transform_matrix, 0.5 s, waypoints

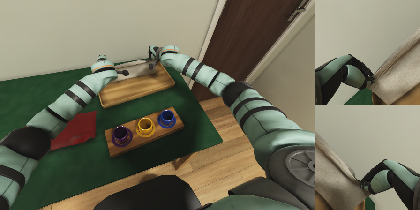R 735 -213 111, 46 5 -88, 88 9 47, 0, tips 12 32 104, 16 43 105, 4 44 105. L 710 24 111, 47 5 -88, -88 -10 -47, 0, tips 13 -32 104, 17 -45 105, 3 -45 104. Base. Camera 150 -27 531, 54 -23 -81, -32 -94 5
right matrix: -0.105 0.879 0.465 0.735 0.995 0.092 0.049 -0.213 0.001 0.467 -0.884 0.111; gripper: 0.000; thumb: 0.012 0.032 0.104; index: 0.016 0.043 0.105; middle: 0.004 0.044 0.105
left matrix: 0.111 -0.878 0.466 0.710 -0.994 -0.097 0.055 0.024 -0.003 -0.469 -0.883 0.111; gripper: 0.000; thumb: 0.013 -0.032 0.104; index: 0.017 -0.045 0.105; middle: 0.003 -0.045 0.104
base: 0.000 0.000 0.000

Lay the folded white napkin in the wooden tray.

right matrix: -0.104 0.897 0.430 0.667 0.995 0.094 0.046 -0.221 0.001 0.433 -0.901 0.043; thumb: 0.015 0.047 0.098; index: 0.017 0.033 0.101; middle: 0.004 0.038 0.102
left matrix: 0.108 -0.897 0.428 0.641 -0.994 -0.097 0.049 0.016 -0.003 -0.431 -0.902 0.043; thumb: 0.015 -0.048 0.097; index: 0.017 -0.035 0.101; middle: 0.003 -0.041 0.102
base: 0.000 -0.001 0.000
